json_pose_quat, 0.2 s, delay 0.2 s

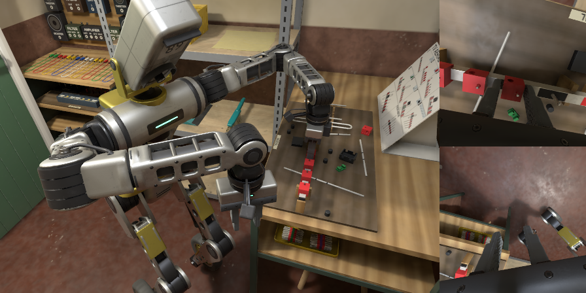R 455 -50 1011, 0 0 -100, -54 -84 0, 35. L 355 367 903, 0 0 -100, -45 89 0, 37. Base. Camera 743 -359 1547, -60 52 -61, 68 73 -5
{"right": {"position": [0.455, -0.050, 1.011], "rotation": [0.000, -0.960, 0.280, 0.000], "gripper": 0.035}, "left": {"position": [0.355, 0.367, 0.903], "rotation": [0.002, 0.232, -0.973, 0.000], "gripper": 0.037}, "base": [0.000, 0.000, 0.000]}

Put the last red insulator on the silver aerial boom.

{"left": {"position": [0.356, 0.398, 0.936], "rotation": [0.014, 0.338, -0.941, 0.005], "gripper": 0.042}}
